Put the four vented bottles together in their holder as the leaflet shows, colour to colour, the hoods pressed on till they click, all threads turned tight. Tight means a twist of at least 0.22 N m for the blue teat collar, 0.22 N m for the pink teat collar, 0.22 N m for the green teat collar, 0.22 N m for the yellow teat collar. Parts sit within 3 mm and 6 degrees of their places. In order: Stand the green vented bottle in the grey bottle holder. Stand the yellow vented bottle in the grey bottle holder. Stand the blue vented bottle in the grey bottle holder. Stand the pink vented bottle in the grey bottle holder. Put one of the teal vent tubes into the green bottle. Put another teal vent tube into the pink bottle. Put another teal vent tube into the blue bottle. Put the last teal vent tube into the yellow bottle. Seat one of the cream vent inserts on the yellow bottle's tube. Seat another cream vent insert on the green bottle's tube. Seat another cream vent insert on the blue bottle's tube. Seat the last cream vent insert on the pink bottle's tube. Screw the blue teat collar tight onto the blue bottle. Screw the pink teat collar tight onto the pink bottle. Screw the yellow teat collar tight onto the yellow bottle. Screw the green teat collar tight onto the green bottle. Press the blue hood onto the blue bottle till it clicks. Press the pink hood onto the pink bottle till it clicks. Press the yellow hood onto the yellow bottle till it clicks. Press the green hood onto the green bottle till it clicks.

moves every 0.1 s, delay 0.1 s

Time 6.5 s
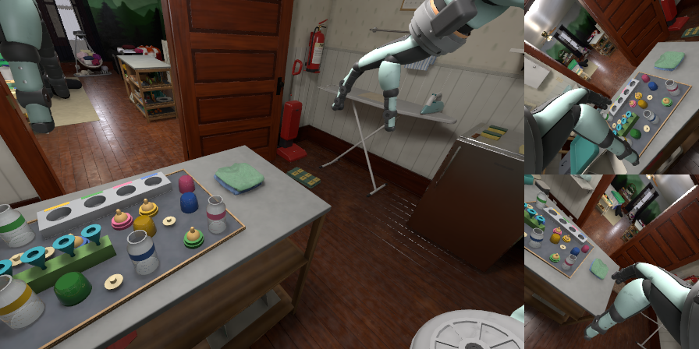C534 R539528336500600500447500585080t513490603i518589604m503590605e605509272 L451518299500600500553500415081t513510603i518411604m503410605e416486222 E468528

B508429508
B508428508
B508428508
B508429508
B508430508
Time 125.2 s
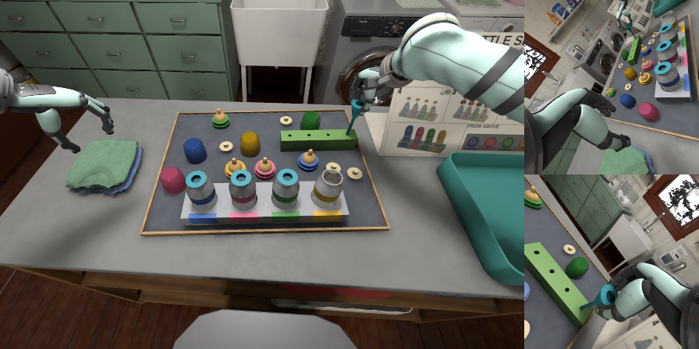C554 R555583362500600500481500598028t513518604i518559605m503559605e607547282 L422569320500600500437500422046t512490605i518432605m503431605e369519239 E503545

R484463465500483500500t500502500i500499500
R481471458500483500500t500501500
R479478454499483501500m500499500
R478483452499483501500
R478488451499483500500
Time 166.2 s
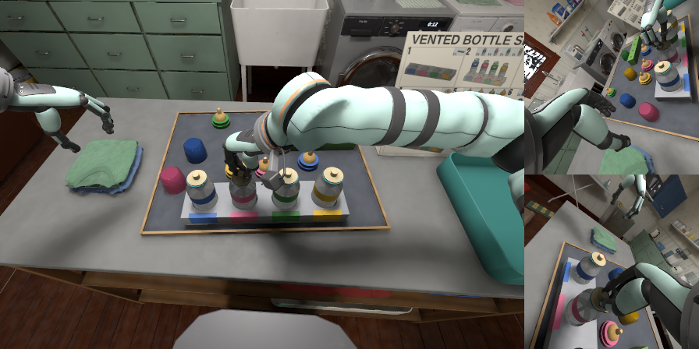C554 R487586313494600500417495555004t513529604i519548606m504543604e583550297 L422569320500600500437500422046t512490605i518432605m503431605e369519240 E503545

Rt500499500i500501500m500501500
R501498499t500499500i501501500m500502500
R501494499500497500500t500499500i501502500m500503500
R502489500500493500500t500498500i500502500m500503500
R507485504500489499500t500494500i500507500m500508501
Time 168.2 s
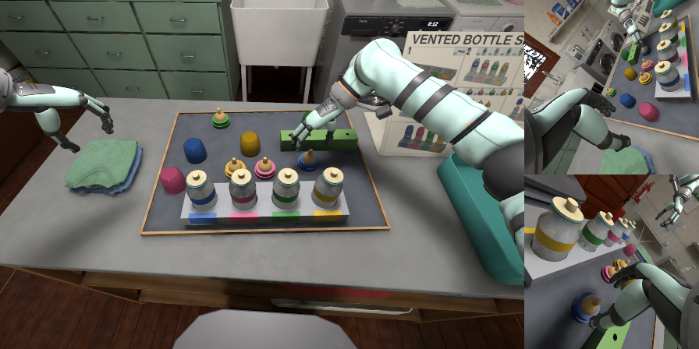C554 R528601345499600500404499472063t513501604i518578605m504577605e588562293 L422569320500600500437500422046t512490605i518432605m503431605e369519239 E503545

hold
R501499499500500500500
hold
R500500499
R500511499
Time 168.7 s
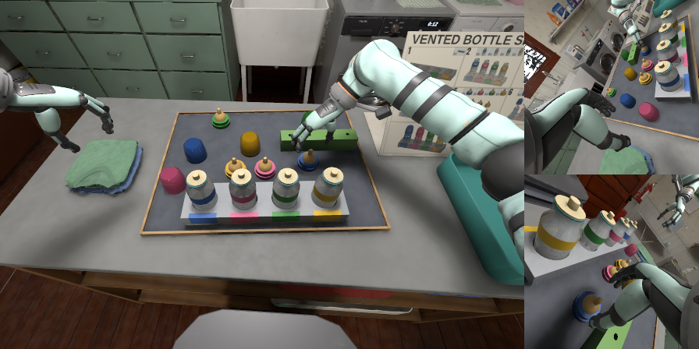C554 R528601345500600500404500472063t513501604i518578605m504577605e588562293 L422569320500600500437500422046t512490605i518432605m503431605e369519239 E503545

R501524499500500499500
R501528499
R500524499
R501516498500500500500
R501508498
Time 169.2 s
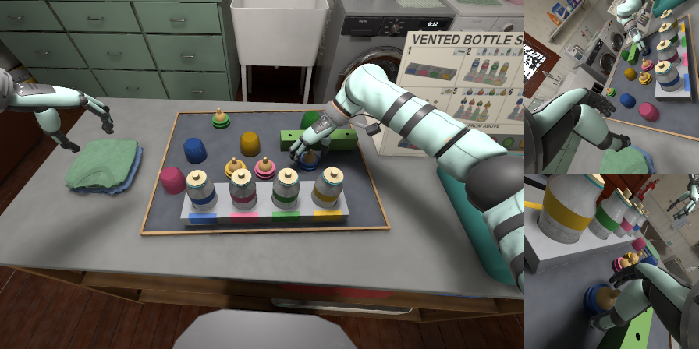C554 R528614345500600500404500472063t513501604i518578605m504577605e586568292 L422569320500600500437500422046t512490605i518432605m503431605e369519239 E503545

R501503499
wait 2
Rt500504500i500497500m500497500
Rt500509500i500491500m500492500
Rt500513500i500487500m500488500
Rt500512500i500488500m500488500
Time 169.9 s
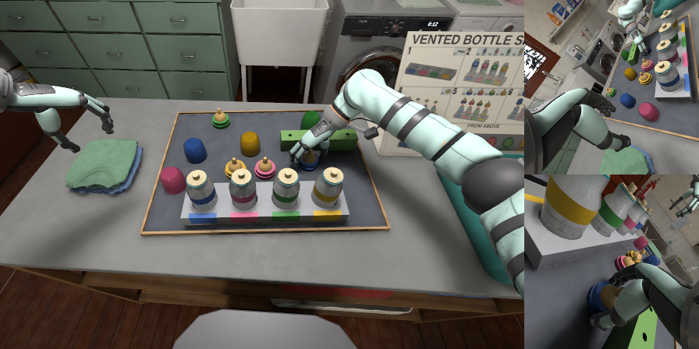C554 R528616345501600500404500472058t513504604i518575605m504575605e585570292 L422569320500600500437500422046t512490605i518432605m503431605e369519239 E503545

Rt500503500i500499500m500500499
Rt500506500i500499500m500502499
R501499499t500507500i499499500
R500496499t500510499i499494500m500497500
R500492498t501510499i499492499
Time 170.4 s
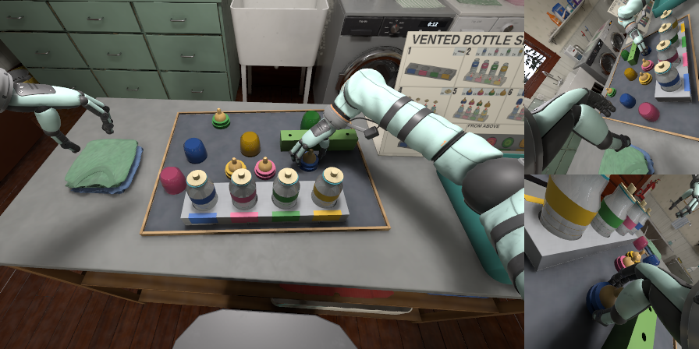C554 R528615345500600500404500472047t513510605i518569605m504570605e585570292 L422569320500600500437500422046t512490605i518432605m503431605e369519239 E503545

R498485497t501510499i500490499m500495500
R494478495t501512499i500490499m500495500
R487472491t501514498i500490499m500495499
R480469488t501515498i500489499m500494499
R473467485t501517498i500488499
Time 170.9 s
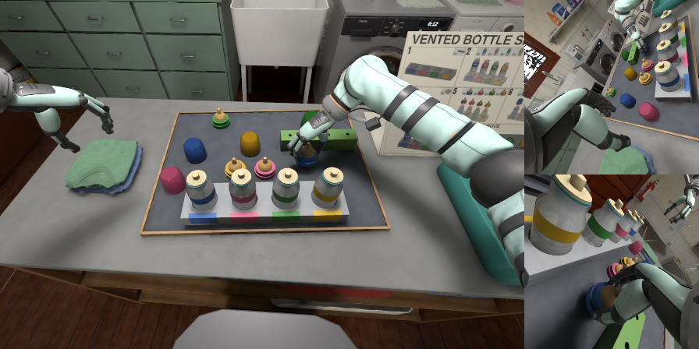C554 R524606343501600500404501472045t513511605i518568605m503568605e586565293 L422569320500600500437500422046t512490605i518432605m503431605e369519239 E503545

R468466482t501518497
R466468480
R466470480
R465471480
R464472479
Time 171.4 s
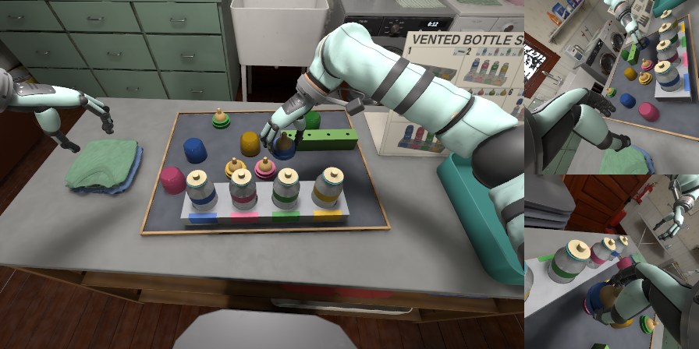C554 R507589334501600500404501472044t512511605i518568606m503568605e582557297 L422569320500600500437500422046t512490605i518432605m503431605e369519239 E503545

R463474478
R462475478
R461478478
R461481478
R460485477
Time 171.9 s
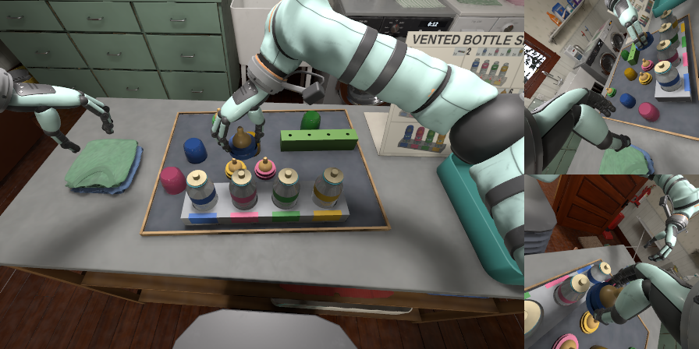C554 R485576323501600500404501472044t512511605i518568606m503568605e570548301 L422569320500600500437500422046t512490605i518432605m503431605e369519239 E503545

R460491477
R467502480
R477511485
R488513492
R497511497t503517497i499488498
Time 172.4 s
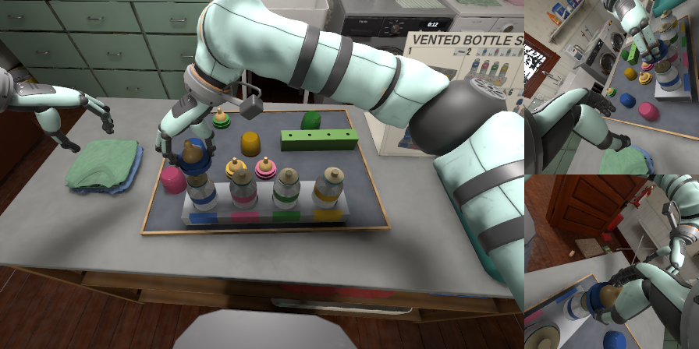C554 R466575312501600500404501472044t512511605i518568606m503568605e556546302 L422569320500600500437500422046t512490605i518432605m503431605e370519240 E503545

R500506498
R501501498
hold
hold
R505503500500500508500
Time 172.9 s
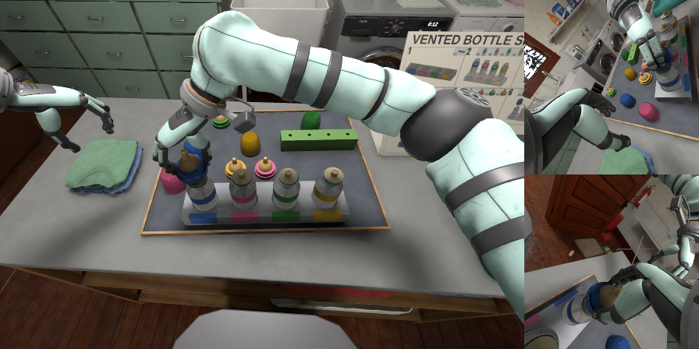C554 R464578311500600500404500472044t514511605i518568605m503568605e555548302 L422569320500600500437501422046t512490605i518432605m503431605e370519239 E503545

R509506501499500516500
R509507501498500517500t500517497
R507507501497500515500
R504507500497500509500
R501507499
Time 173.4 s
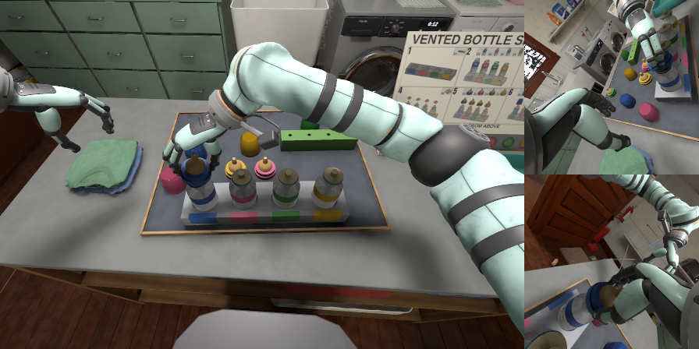C554 R466581312477597497407477472044t514511605i518568605m503568605e564563300 L422569320500600500437500422046t512490605i518432605m503431605e369519239 E503545

R499505498
R500503498
R500502498
R498501498
R497499498501500496500
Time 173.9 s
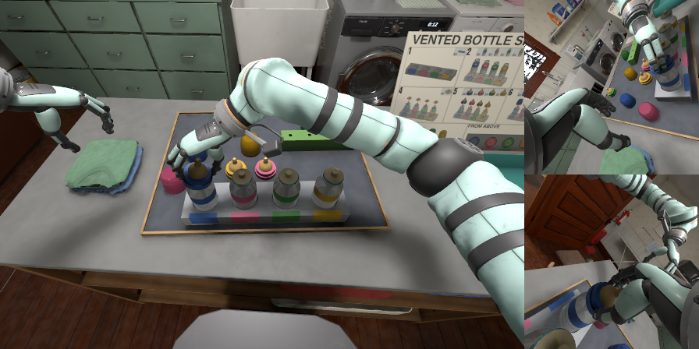C554 R466585312475597496407475472044t513511604i518568605m503568605e564566299 L422569320500600500437500422046t512490605i518432605m503431605e370519240 E503545

R497499498503500492500
R496499497504500490500
R497499497504500489500
R499500498503500489500
R500501499503500491500
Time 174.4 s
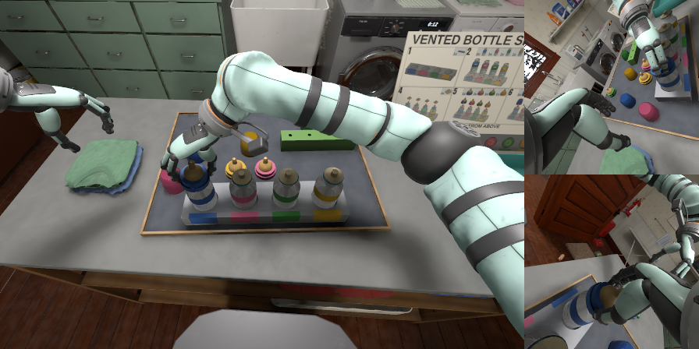C554 R464586312489599501405490471044t513511604i518568605m503568605e559559301 L422569320500600500437500422046t512490605i518432605m503431605e370519239 E503545

R501502499502500495500
R502503499
hold
hold
hold
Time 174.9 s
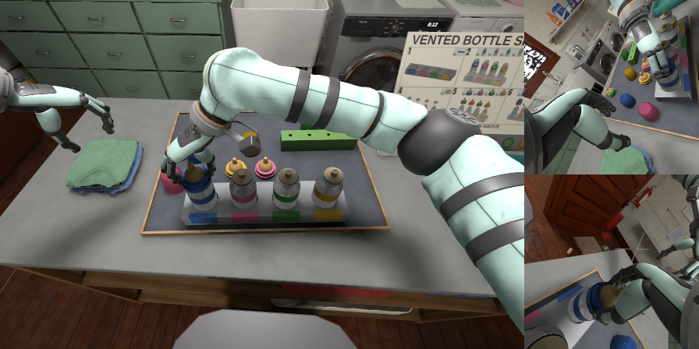C554 R464587312498600503404499471044t513511604i518568605m503568605e557555302 L422569320500600500437501422046t512490605i518432605m503431605e370519240 E503545

R502502500500506500500t501525495i500483497m501491498
R502503499499513500500t501527494i500481497m501490498
R501503499499515499500t502528493i499480496m500489497
R501503500500515499500
R501504500500515500500t505528493
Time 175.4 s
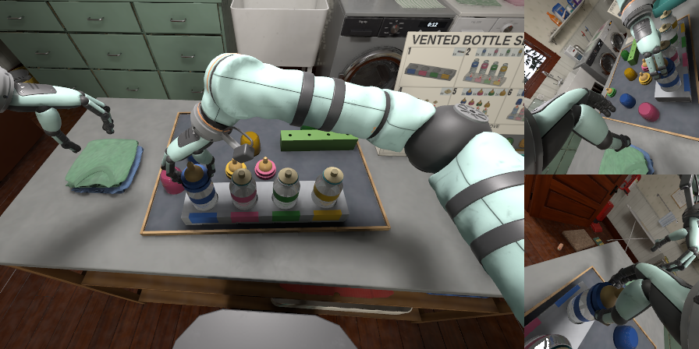C554 R464587312498600503401498489044t511512604i518567605m504569605e558554302 L422569320500600500437501422046t512490605i518432605m503431605e369519240 E503545

R501504500499518500500
R501504500499528499500
R501504500500539499500
R501504499500545499500
R502504499500546500500
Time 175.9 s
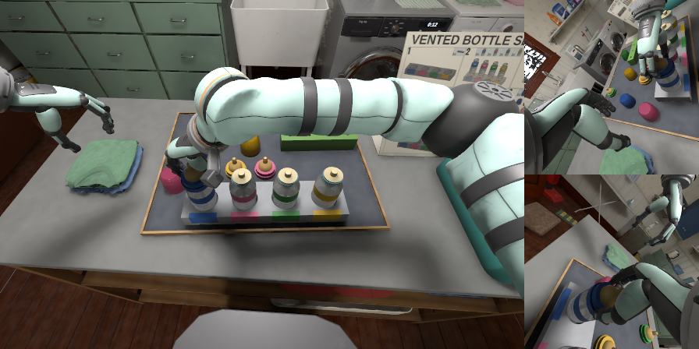C554 R464587312500600502409499542043t512512604i517567605m503568605e560547302 L422569320500600500437501422046t512490605i518432605m503431605e369519240 E503545

R501504499500546500500
R501504499500546499500
R501504499500546499500
R501503499500543500500
R502499499500526500500
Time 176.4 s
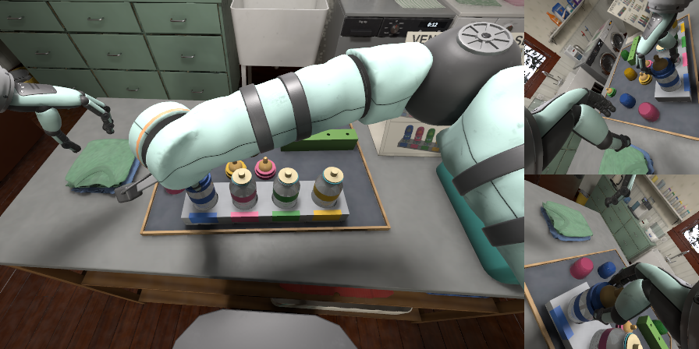C554 R464587312501600502473499596043t512511604i517567605m503568605e545531301 L422569320500600500437500422046t512490605i518432605m503431605e369519240 E503545

R502495499500505499500
R502495499500479499500
R502497498500457500500
R503498498500448500500
R502498499500446500500
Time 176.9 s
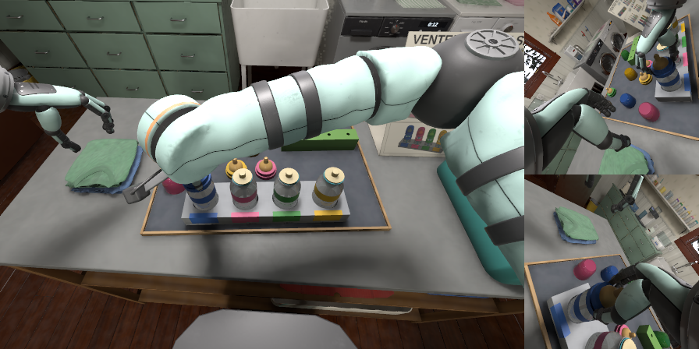C554 R464586312502600502447500585043t513511604i517567605m503568605e548533301 L422569320500600500437501422046t512490605i518432605m503431605e370519240 E503545

R501498499500445501500
R501499499500445501500
R501499500500446501500
R501498500499446501500e488526499
R501498499499446500500
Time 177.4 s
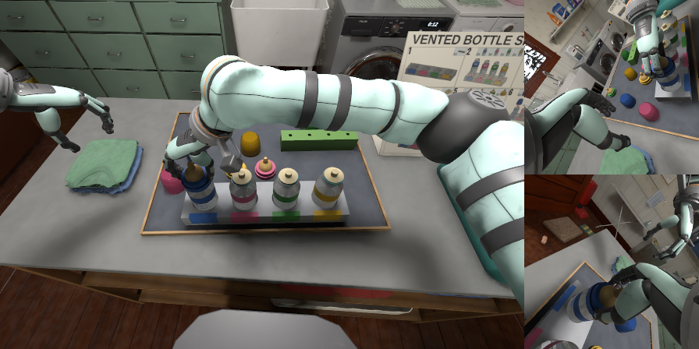C554 R465586312500600503400500497043t513511604i517567605m503568605e560549302 L422569320500600500437501422046t512490605i518432605m503431605e370519239 E503545

R501499499499450501500
R500502499499469501500
R500506498500493500500t501529493m501490498
R502504498501521499500
R502504499500544499500
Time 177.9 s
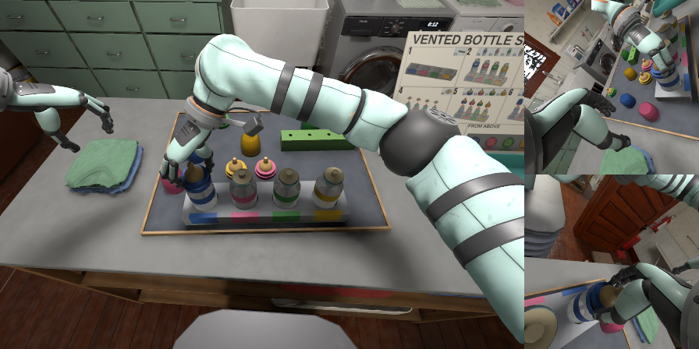C554 R464587312498600501414499448043t512511604i518567605m503568605e550555301 L422569320500600500437501422046t512490605i518432605m503431605e370519240 E503545

R502504500500553500500e527490501
R501504500500554500500
R501504500500554500500
R501504499500554500500
R501504499500555500500t505528493i499481497
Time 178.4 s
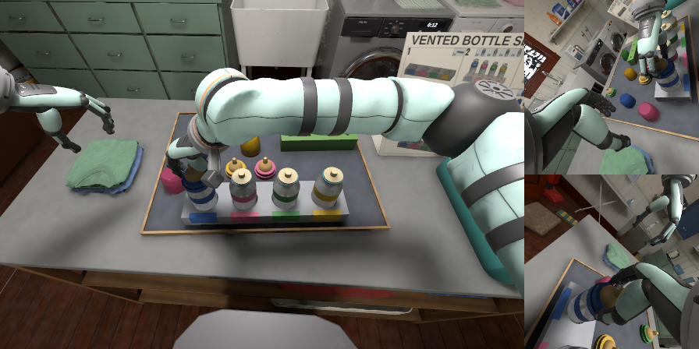C554 R464587312500600502410499543043t511512604i518567605m503568605e560546303 L422569320500600500437501422046t512490605i518432605m503431605e369519240 E503545

R501504499500555499500
R501504499500554499500
R501503499500551499500
R501499499500532499500
R501495499500507500500
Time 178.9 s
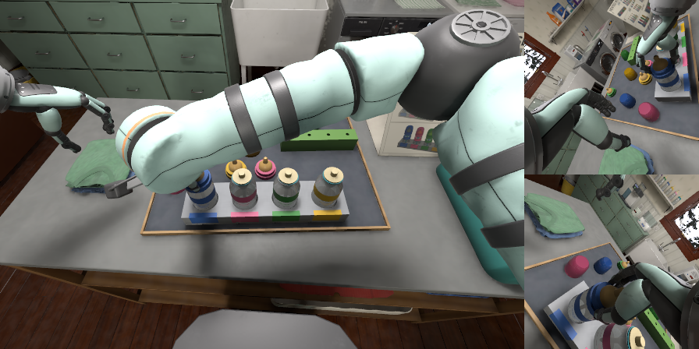C554 R464587312502600501484499599043t512512604i518568605m503568605e542528299 L422569320500600500437500422046t512490605i518432605m503431605e370519240 E503545

R502495499500479500500
R503497498500457500500
R503498498500448500500
R502498499500446500500
R501498499500446501500
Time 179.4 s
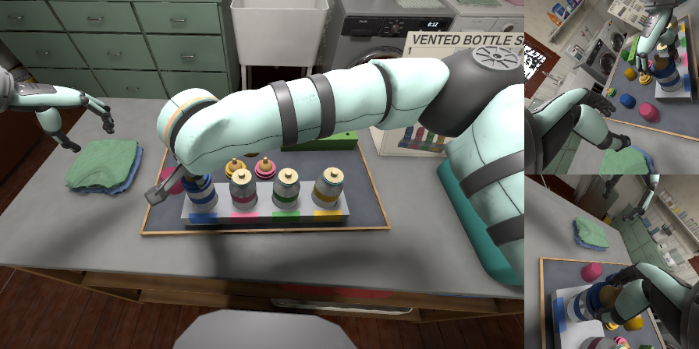C554 R464586311502600502430500572043t513512604i518568605m503568605e552536301 L422569320500600500437500422046t512490605i518432605m503431605e369519240 E503545

R501498499500446501500e517533500
R501499499499446501500
R501499500499446501500
R501498500499446500500
R501498499499450500500
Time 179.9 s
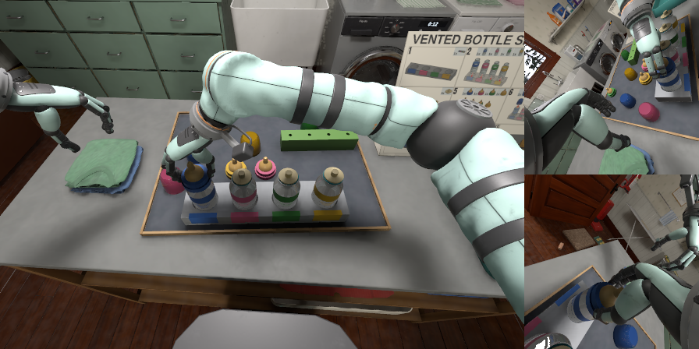C554 R465586312499600502403500477043t513512604i518568605m503568605e558552302 L422569320500600500437500422046t512490605i518432605m503431605e369519239 E503545

R500502498500469501500
R500506498500493501500
R502504498500521499500
R502504499500544499500
R501504499501553500500e527490501
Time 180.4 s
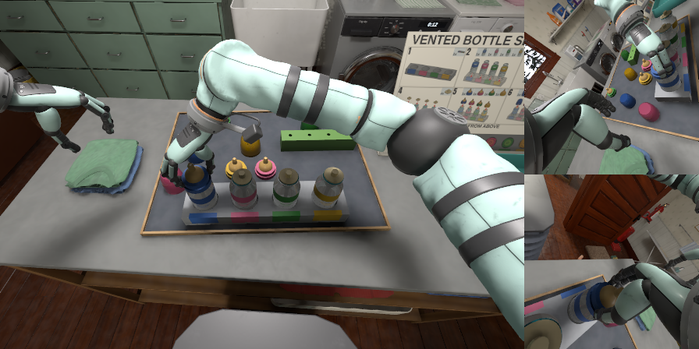C554 R464587312499600502407499463043t512512604i518567605m503568605e553555302 L422569320500600500437501422046t512490605i518432605m503431605e370519240 E503545

R501504499500554500500e517482501
R501504499500555500500e504476501
R501504499500555499500
R501504499500554500500
R501504498500555500500
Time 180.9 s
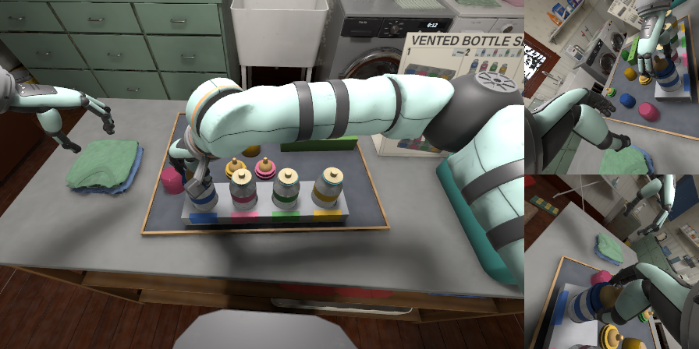C554 R464588312501600502421499561043t512512604i518567605m503568605e558544303 L422569320500600500437501422046t512490605i518432605m503431605e369519240 E503545

R501504498500555499500
R501504499500551499500
R501503499500531499500
R501503498500511500500
hold
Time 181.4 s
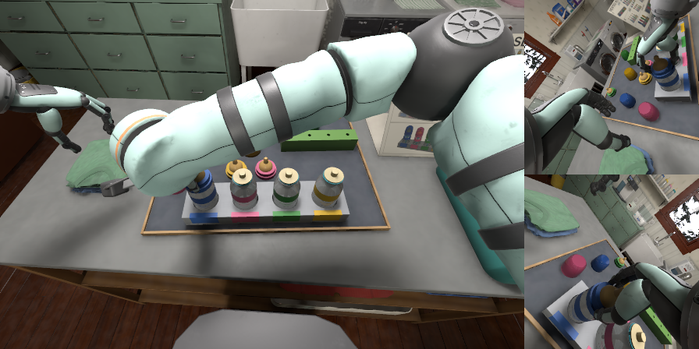C554 R465588313502600502487499599043t512512604i518567605m503568605e540528299 L422569320500600500437501422046t512490605i518432605m503431605e370519241 E503545

hold
hold
R501499498t504533491i499477495m501487497
R501495499499497500500t505541485i499472492m501484496
R501495499499478500500t505542484i499471491m501484495
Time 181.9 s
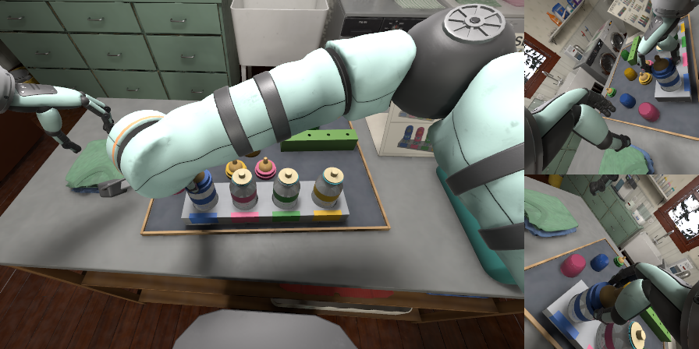C554 R464587312502600501487499599043t513512604i518567605m503568605e539527298 L422569320501600500437501422046t512490605i518432605m503431605e370519240 E503545

R501496498500457500500t505544483i499469491m501482495
R503498499500448501500
R503499499500446501500
R501498499500445501500
R501498499500446500500
